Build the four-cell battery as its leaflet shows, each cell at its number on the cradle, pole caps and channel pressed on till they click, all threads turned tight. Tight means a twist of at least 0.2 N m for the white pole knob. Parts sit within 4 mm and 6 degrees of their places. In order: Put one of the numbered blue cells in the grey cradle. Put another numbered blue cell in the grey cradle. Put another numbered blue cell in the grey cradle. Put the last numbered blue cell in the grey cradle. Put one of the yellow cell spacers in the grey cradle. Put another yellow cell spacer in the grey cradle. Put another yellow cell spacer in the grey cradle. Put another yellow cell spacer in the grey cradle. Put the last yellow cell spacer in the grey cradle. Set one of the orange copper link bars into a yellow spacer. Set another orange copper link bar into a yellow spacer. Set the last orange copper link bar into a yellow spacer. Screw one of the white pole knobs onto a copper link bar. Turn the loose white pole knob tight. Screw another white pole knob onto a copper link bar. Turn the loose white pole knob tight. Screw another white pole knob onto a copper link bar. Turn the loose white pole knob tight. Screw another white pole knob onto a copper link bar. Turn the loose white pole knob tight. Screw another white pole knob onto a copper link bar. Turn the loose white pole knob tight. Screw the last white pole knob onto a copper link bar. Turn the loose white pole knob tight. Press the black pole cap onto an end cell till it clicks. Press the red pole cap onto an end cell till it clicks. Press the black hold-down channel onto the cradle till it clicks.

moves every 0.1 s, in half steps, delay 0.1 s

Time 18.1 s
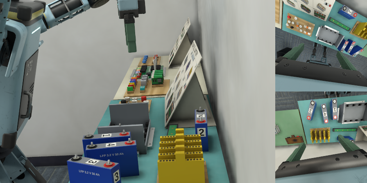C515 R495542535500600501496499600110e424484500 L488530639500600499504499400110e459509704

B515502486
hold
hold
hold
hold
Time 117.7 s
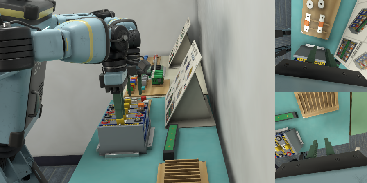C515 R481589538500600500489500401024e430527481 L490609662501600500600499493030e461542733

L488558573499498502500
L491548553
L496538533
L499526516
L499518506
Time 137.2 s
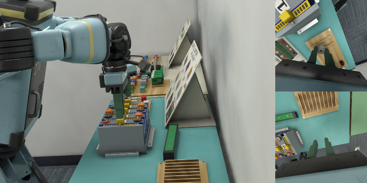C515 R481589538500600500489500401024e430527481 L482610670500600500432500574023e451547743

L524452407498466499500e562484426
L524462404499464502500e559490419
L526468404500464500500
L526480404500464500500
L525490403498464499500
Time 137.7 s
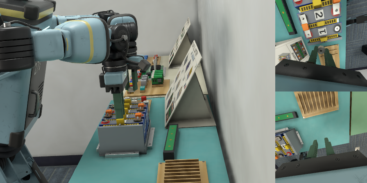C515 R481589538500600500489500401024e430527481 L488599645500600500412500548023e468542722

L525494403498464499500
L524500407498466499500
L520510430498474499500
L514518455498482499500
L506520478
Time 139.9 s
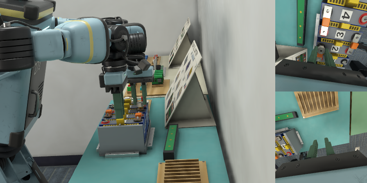C515 R481589538500600500489500401024e430527481 L495606620500600499401501517023e476548695

L500504500502592501500
L500504500502612501500e503486499
L500504500500614500500
L500504500500616500500
L500504500502616501500
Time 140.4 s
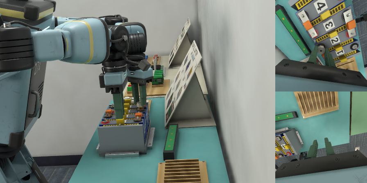C515 R481590538500600500489500401024e430527481 L495606620500600499439501579023e477545696

L500504500502614501500
L500504500500612500500
L500504500500614500500
L500504500501616498500
L500504500501614498500
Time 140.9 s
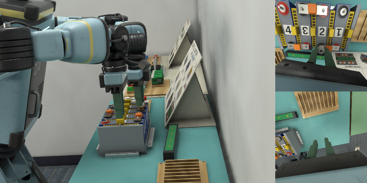C515 R481589538500600500489500401024e430527481 L495606620500600499538501592023e477544695

L500504500500614500500
L500504500502614501500
L500504500501616498500e501488498
L500504500500616500500
L500504500500614500500
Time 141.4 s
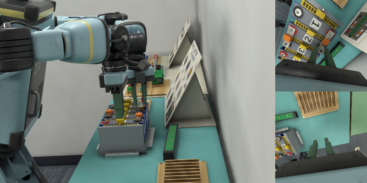C515 R481589538500600500489500401024e430527481 L495606620500600499599500513023e477542695

L500504500501614498500
L500504500500614500500
L500504500502614501500
L500502500500614500500
L500502500500614500500
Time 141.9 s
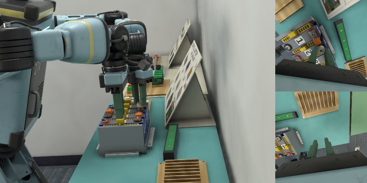C515 R481589538500600500489500401024e430527481 L495606620500600499561500421023e477541695

L500504500501614498500
L500504500501614498500
L500504500502614501500
L500502500502614501500
L500502500500606500500e501490498
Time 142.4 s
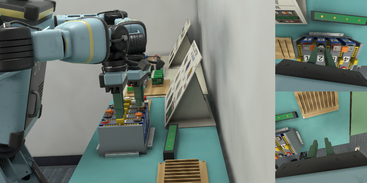C515 R481589538500600500489500401024e430527481 L495606620500600499461499408023e477540695

L500502500500572500500
L500502500501536498510
L500502500500518500500
L500500500500506500500
L500498500500462500500
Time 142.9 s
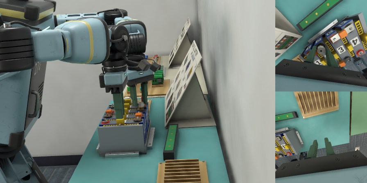C515 R481589538500600500489500401024e430527481 L495607620500600499417500444033e477539695

L500498500500414500500
L500500500500390500500
L502500501500386500500
L500500500500386500500
L500500500500388500500
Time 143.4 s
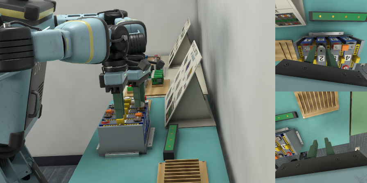C515 R481589538500600500489500401024e430527481 L495606620500600500474500403033e477540695

L500502500500388500500
L500502500500386500500
L500500500500388500500e500498500
L500500500498388499500
L500500500498388499500
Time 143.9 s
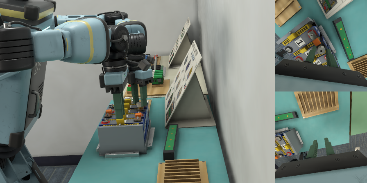C515 R481589538500600500489500401024e430527481 L495606620500600500571500429033e477541695

L500502500500388500500
L500500500500388500500
L500500500500386500500
L500500500500386500500
L500500500500388500500e500500500
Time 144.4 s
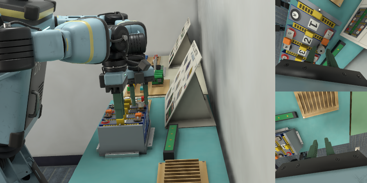C515 R481589538500600500489500401024e430527481 L495606620500600500597500526033e477543695

L500500500500386500500
L500500500500388500500
L500502500500388500500
L500500500500388500500
L500500500500386500500
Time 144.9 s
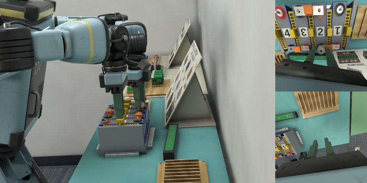C515 R481589538500600500489500401024e430527481 L495607620500600500527500596033e477544695

L500500500501386498500
L500500500501388498500
L500500500498388499500e499502502
L500500500498386499500
L500500500500392500486
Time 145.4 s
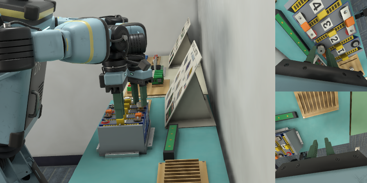C515 R481589538500600500489500401024e430527481 L495606620500600499430501571033e477546695

L498502499499428502500
L500500500500466500500
L500500500500488500500
hold
hold
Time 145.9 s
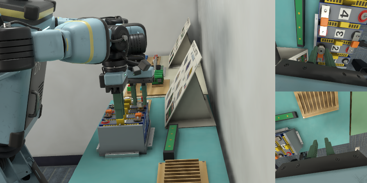C515 R481589538500600500489500401024e430527481 L495606620500600500403500522024e477547695

hold
hold
L500500500500548500500
L500500500500594500500
L500500500500612500500
L500500500500612500500
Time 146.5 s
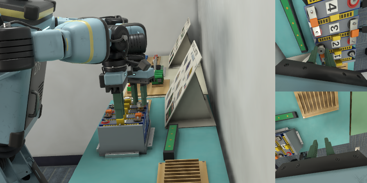C515 R481589538500600500489500401024e430527481 L495607620500600499421500562024e477546695

L500500500500612500500
L500500500500612500500
L500500500500614500500
L500500500500614500500e501486498
L500500500500612500500
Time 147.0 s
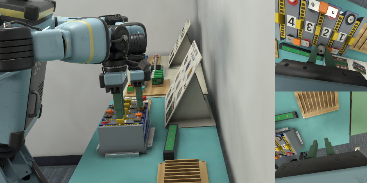C515 R481589538500600500489500401024e430527481 L495607620500600499514501599024e477545695

L500500500501612498500
L500500500501612498500
L500500500500614500500
L500500500502614501500
L500500500500614500500
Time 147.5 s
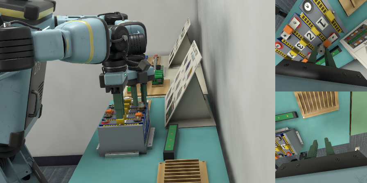C515 R481589538500600500489500401024e430527481 L495607620500600499593500538024e477543695

L500500500500612500500
L500500500500612500500
L500500500500612500500
L500500500500614500500
L500500500500614500500
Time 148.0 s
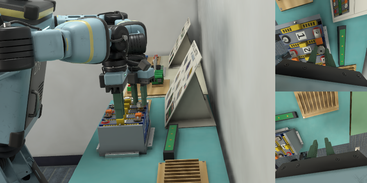C515 R481589538500600500489500401024e430527481 L495607620500600499579500439024e477542695

L500500500500612500500
L500500500500612500500e502488497
L500500500501612498500
L500500500501612498500
L500500500502614501500
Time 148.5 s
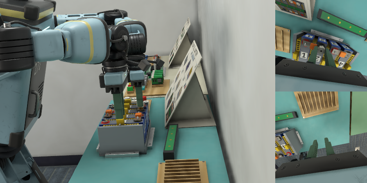C515 R481589538500600500489500401024e430527481 L495607620500600499486499401024e477540695

L500500500502612501500
L500500500500606500500
L500500500500572500500
L500500500500536500510
L500500500500518500509
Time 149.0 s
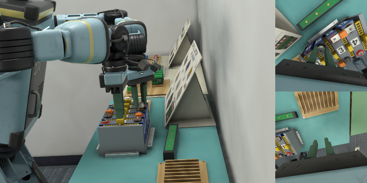C515 R481589538500600500489500401024e430527481 L495607620500600499417499444024e477540695

L500500500500506500500
L500500500500462500500
L500500500500414500500
L500500500500392500500
L500500500500388500500
